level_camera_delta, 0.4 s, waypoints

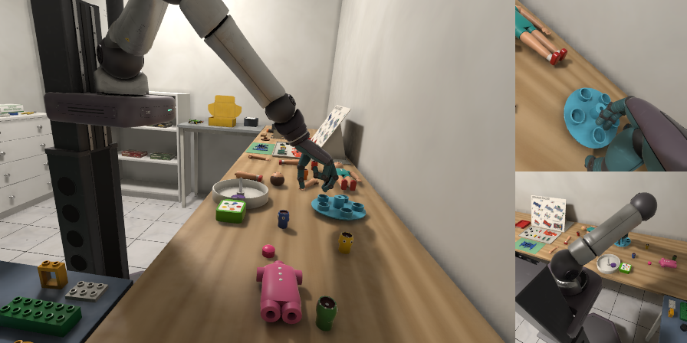R 174 244 701, 0 100 0, 100 0 -7, 47, tips 15 16 125, 23 78 126, 6 78 125, -10 41 65, -21 39 59. Base. Camera 1116, 2 29 96, 100 -6 0

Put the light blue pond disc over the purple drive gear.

R575499497500500499499t500500500i500500500m500500500r500500500l500500500
